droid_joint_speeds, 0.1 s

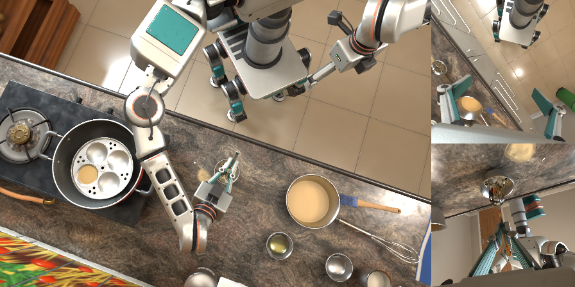R joints 100 54 -112 58 -85 142 2, 502 -409 137, -50 69 -53, -81 -59 0, 8. L joints 122 2 -85 90 -102 117 -128, 414 -65 290, 0 0 -100, 0 100 0, 144. Torso joints 246. Camera 588 -495 1068, -18 7 -98, 43 90 -1

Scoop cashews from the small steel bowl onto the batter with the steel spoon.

[-0.14, 0.04, 0.06, 0.09, 0.08, -0.20, 0.11, 0.96, 0.00, 0.01, 0.00, 0.00, 0.00, 0.00, -0.01, 0.00, 0.000]
